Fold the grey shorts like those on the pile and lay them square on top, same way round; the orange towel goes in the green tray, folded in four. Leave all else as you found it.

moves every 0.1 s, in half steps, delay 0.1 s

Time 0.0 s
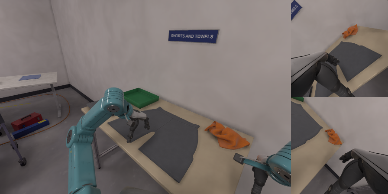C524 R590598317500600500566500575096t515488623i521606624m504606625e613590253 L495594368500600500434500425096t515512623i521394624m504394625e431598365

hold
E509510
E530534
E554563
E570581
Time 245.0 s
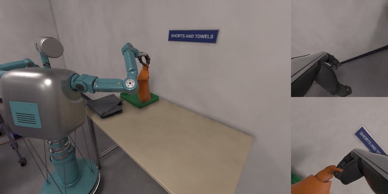C524 R503549526535590528570455556003t516541622i517560625m504557624e480568447 L259602571502600509473509404068t515495624i521412625m504412625e211565484

R497442489506498494500
R496440484506498492500
R497440480507498490500
R497442477507498493500
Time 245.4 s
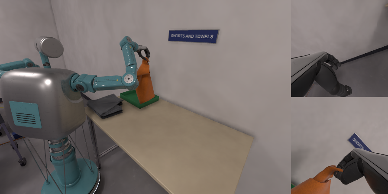C524 R502536523539586532566449556003t516541622i517560626m504557625e479560445 L259602571502600509473509404068t515495624i521412625m504412625e211565484

R497448475507498493500
R497454475507498490500
R497460472506496492500i502479491
R500464466506496494500
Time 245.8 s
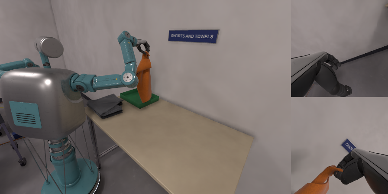C524 R502525518543582537562443554002t516541622i517560626m504557625e478556443 L259602571502600509473509404068t515495624i521412625m504412625e211565484

R501468459506496494500
R506470455506496494500
R508470449504494496500
R508470443504494496500
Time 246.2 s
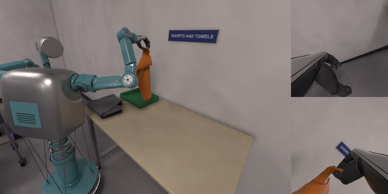C524 R503517509545579542558438554002t516541622i516560625m504557625e479558443 L259602571502600509473509404068t515495624i521412625m504412625e211565484

R510474439504496496500
R513478436504496496500
R515480434504496496500
R515482434504496496500
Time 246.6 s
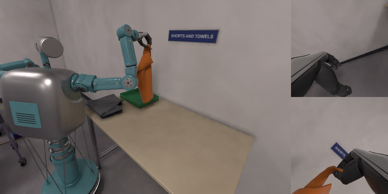C524 R505512496546576547553435554002t516541622i516560625m504557625e479560443 L259602571502600509473509404068t515495624i521412625m504412625e211565484

R515484434503496494500
R517486432503496494500
R515492434504498496500
R515494436503498497500
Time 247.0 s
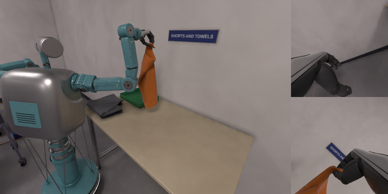C524 R509509481546573550549431554002t516541622i516560625m504557625e479561442 L259602571502600509473509404068t515495624i521412625m504412625e211565484

R514496441503498497500
R513496445503498497500
R507498467501498499500
R503500489
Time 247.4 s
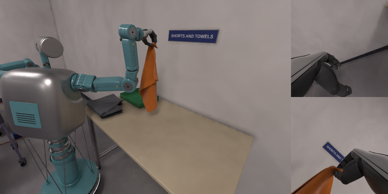C524 R512508469547571553547429553002t516541622i516560625m504557625e479561441 L259602571502600509473509404068t515495624i521412625m504412625e211565484

hold
hold
R499498501
hold
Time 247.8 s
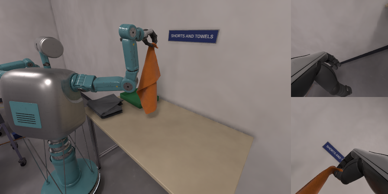C524 R512508469547571553546429553002t516541622i516560625m504557625e479561440 L259602571502600509473509404068t515495624i521412625m504412625e211565484

R496500504 B499499499
R496500507 B499498499
R496500507 B499497498
R494500511500498500500 B498497498
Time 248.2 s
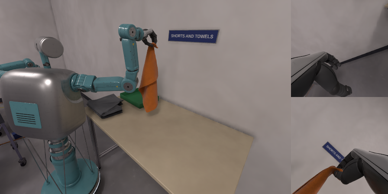C524 R512508469547571553547429553002t516541622i516560625m504557625e479561440 L260602570502600509473509404068t515495624i521412625m504412625e211565484

R493500513 B498497497
R490500513 B497496497
R489500517500498500500 B497495497
R487500519 B497494496
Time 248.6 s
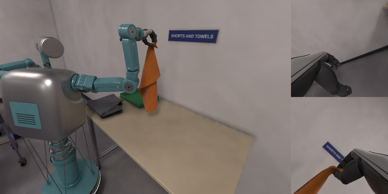C524 R512508469547571553547429553002t516541622i516560625m504557625e480561438 L263602570502600509472509404068t515495624i521412625m504412625e213565484

R486500520 B496493495
R486500523501498499500 B496493495
R486498523501496499500 B496493495
R482498527 B495492494
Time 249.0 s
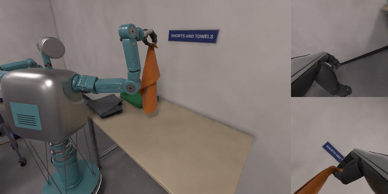C524 R512508469547571553546429553002t516541622i516560625m504557625e483562435 L267602569502600509471509405068t515495624i521412625m504412625e216565483

R480500527500498500500 B495491494
R480500528501496501500 B495491494
R480500533 B494490493
R479500535500496500500 B494490492
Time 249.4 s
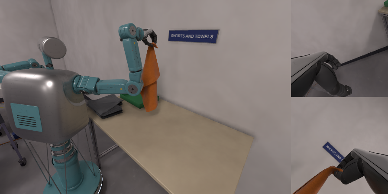C524 R512508469547571553546429553002t516541622i516560625m504557625e486562430 L273602567502600509469509405068t515495624i521412625m504412625e220565483

R476500532 B494489492
R477500535500496500500 B493489492
R475500537 B493489492
R473498537502496501500 B493488492
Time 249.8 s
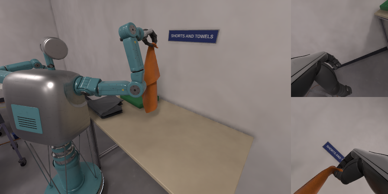C524 R512508469547571553546430554002t516541622i516560625m504557625e490561423 L281602565502600508467509406068t515495624i521412625m504412625e226565482

R473498540501496498500 B493487492
R475500542501496498500 B492487491
R472500542502494501500 B492487490
R468500541 B492487490
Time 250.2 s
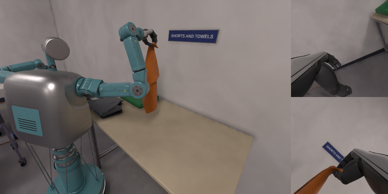C524 R512508469547571553546429553002t516541622i516560625m504557625e495559414 L290602563503600508464509407068t515495624i521412625m504412625e232565481

R470500543500496500500 B492487491
R471500546500494500500 B492486491
R470500545 B492486490
R470500545501496498500 B491486490
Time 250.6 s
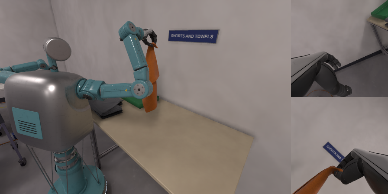C524 R512508469546571553547430554002t516541622i516560625m504557625e498555403 L299602560503600508461509408068t515495624i521412625m504412625e238565480

R468498546501494498500 B491486490
R468498546e493472502 B492486490
R470500547502496501500 B492485489
R469502549500494500500 B491485489
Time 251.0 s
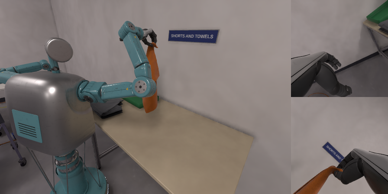C524 R512508469547571553547429553002t516541622i516560625m504557625e501549393 L308602556503600508458509410068t515495624i521412625m504412625e245566479

R469498544501494498500 B491485490
R466498545502494501500 B491486490
R469500549502494501500 B491486490
R470500548 B492486490
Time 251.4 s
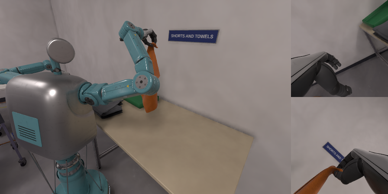C524 R511508469546571553546430554002t516541622i516560625m504557625e503541383 L318602552503600508455509411068t515495624i521412625m504412625e253566477

R470498545501496498500 B492486490
R469500544500494500500 B492486490
R469500544 B491486490
R469498545502496501500 B491486490
